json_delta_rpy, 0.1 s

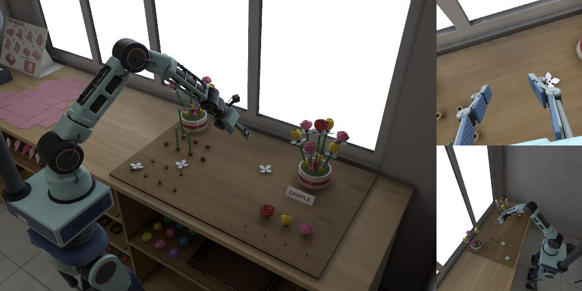R 693 -218 162, 55 -9 -83, -7 -100 7, 78. Base. Camera -507 -971 1152, 65 47 -60, 56 -83 -3

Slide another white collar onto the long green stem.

{"arm": {"position": {"x": -1.1, "y": -21.9, "z": -9.7}, "rotation": {"roll": 0.7, "pitch": 2.2, "yaw": -1.0}}}
